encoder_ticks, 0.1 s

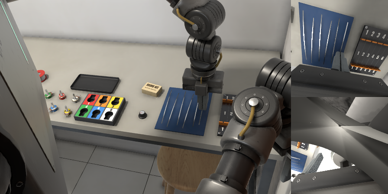R joints 29 -11 -31 82 16 -114 18, 527 -22 115, 0 0 -100, 0 -100 0, 110. L joints 80 26 -121 82 -54 -4 17, 530 254 40, 0 0 -100, 77 -64 0, 1. Torso joints 856. Camera 180 -326 682, 22 72 -66, 92 -38 -12
2380,1922,1690,2984,2231,756,2250,110,2959,2343,672,2976,1433,2002,2244,1,856

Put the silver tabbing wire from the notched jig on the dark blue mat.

2380,1922,1690,2984,2231,756,2251,110,2940,2335,669,2952,1446,2001,2232,3,856
